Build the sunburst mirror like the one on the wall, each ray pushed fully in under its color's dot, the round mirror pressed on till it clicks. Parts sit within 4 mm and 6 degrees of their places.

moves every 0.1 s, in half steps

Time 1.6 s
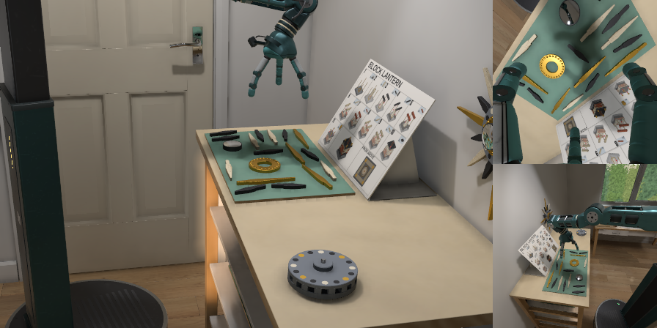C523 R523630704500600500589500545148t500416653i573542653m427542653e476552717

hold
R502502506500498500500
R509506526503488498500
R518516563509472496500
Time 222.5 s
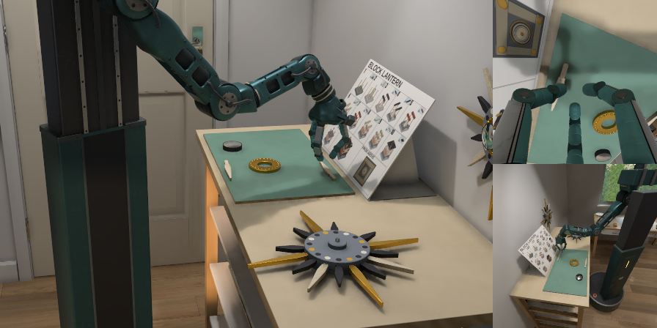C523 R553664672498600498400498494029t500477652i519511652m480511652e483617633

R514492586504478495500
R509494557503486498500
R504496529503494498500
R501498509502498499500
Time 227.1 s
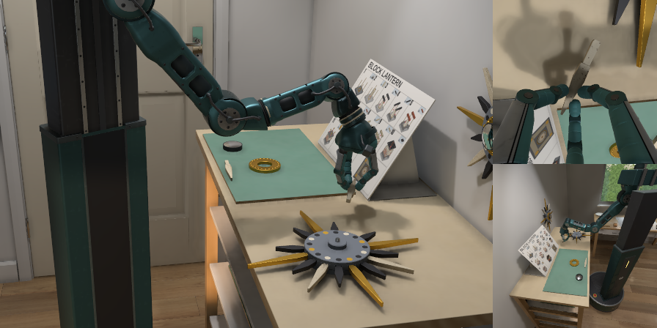C523 R565666621497600500409497541016t500480652i512507652m487508652e487620613

R510488390499526496500i500498500m500498500
R506490419499520496500i500498500m500498500
R502494447498514497500i499498500m500498500
R501496474499506498500i499497499m500498500
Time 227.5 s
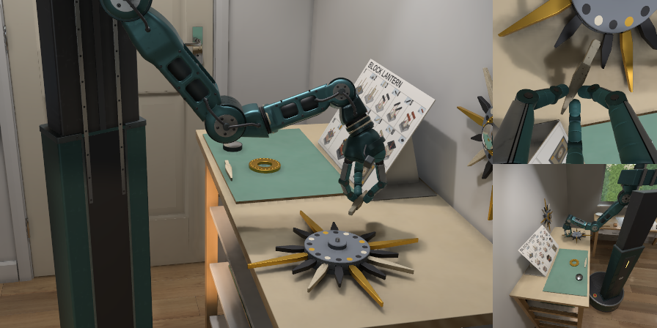C523 R566664602500600500416499555016t500481652i512507652m487508652e488620606

Ri499498499m500498500
R501500502i499498499m500498499
Ri499498499m500498499
Ri499498499m500498499
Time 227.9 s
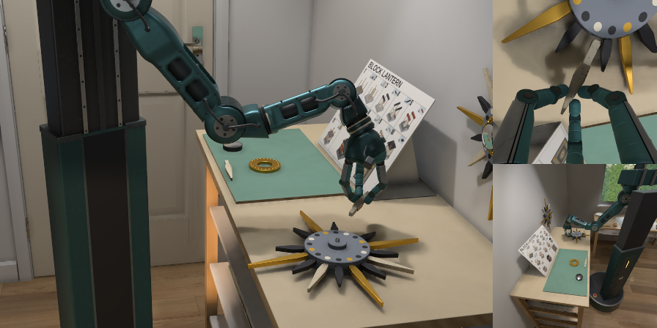C523 R566663601500600500417500556016t500480652i512507652m487508652e488620606

Ri499498499m500498500
R500508500i499498499m500498500
R498522501499500498500i499498499m500498500
R497542500i500498500m500498500
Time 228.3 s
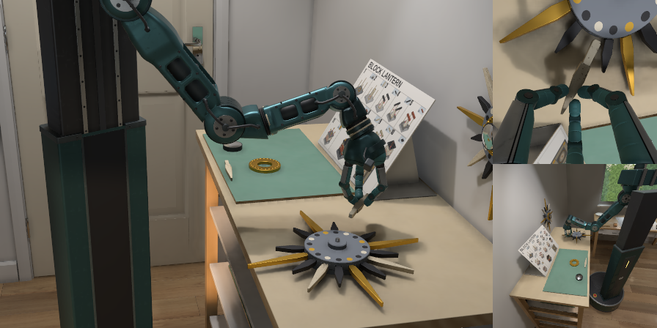C523 R566666601500600500417500556016t500480652i512507652m487508652e487621606

R500556500497500500500i500498500m500498500
R500554500i499498499m500498499
R499538498i499497499m500498499
R497518495i499498499m500498499
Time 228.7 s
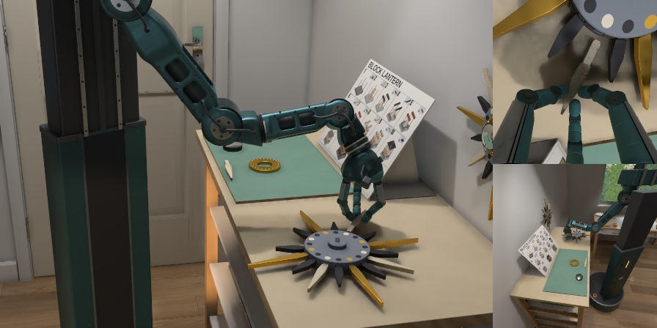C523 R566676601500600499417501555016t500480652i512507652m487508652e486622606

R495506493i499498499m500498500
R495502489i499498499m500498500
R493500487i499498499m500498500
R492500481i499498500m500498500
